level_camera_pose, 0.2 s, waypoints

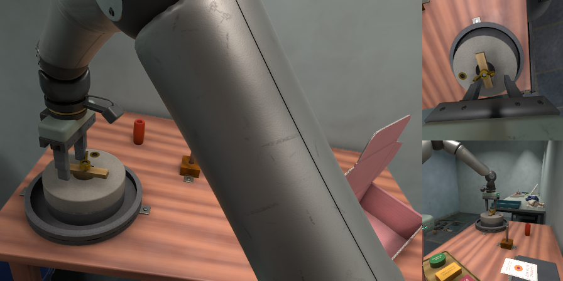R -194 447 497, 1 100 0, -17 0 -98, 51. Camera 1363, 10 56 82, 98 -18 0
R451612374501600500483500402051

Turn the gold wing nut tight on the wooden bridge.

R459612374500600500489500401052
